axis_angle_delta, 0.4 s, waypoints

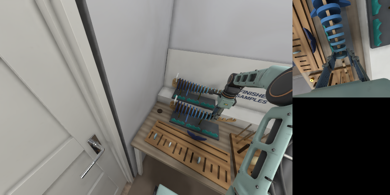R 609 -44 151, 0 0 -100, 100 -1 0, 42. Base. Camera -4 173 699, 69 34 -64, 44 -90 0

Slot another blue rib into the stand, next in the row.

position: 0.0 0.0 -0.8; rotation: -0.05 -0.99 -0.09 0.1; gripper: 3.3
base: 0.0 0.0 0.0
